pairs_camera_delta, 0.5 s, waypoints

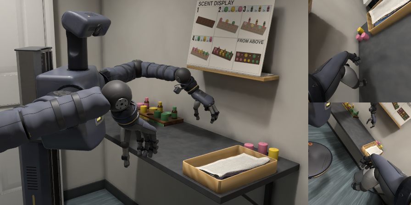R -54 150 938, -2 97 24, 48 -20 85, 62, tips 15 9 125, 21 85 125, 4 85 126, -13 86 122, -27 88 109. L 232 74 1556, 10 89 44, -87 -13 47, 55, tips 15 -12 124, 24 -82 125, 7 -82 125, -10 -40 66, -21 -39 60. Base. Camera 1342, 1 -97 -24

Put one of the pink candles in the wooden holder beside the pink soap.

R: position x=+0 y=+0 z=+0 rotation rx=+0.1 ry=-0.1 rz=-0.1 grip=-1 thumb thumb_x=+0 thumb_y=+0 thumb_z=+0 index index_x=+0 index_y=+0 index_z=+0 middle middle_x=+0 middle_y=+0 middle_z=+0 ring ring_x=+0 ring_y=+0 ring_z=+0 little little_x=+0 little_y=+0 little_z=+0 | L: position x=+130 y=+45 z=-139 rotation rx=-0.2 ry=+13.8 rz=+3.4 grip=-1 thumb thumb_x=+0 thumb_y=-1 thumb_z=+0 index index_x=+0 index_y=+0 index_z=+0 middle middle_x=+0 middle_y=+1 middle_z=+0 ring ring_x=+0 ring_y=+0 ring_z=+0 little little_x=-1 little_y=+0 little_z=+0 | base forward=+0 left=+0 turn_left=+0.0
